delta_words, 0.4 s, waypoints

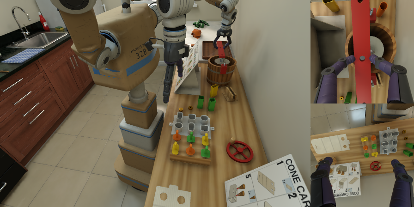R 41 307 448, 0 100 0, 39 0 92, 126, tips 0 -74 146, 0 74 147. L 429 484 1137, 5 97 25, 98 0 -20, 29, tips 0 24 145, 0 -22 145. Base. Camera 760, -4 65 76, 100 6 0

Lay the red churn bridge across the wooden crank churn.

R right 0 tipaway 0i500500500 L right 31 down 15 away 1 tipaway 0 close 15t500477491i500535483
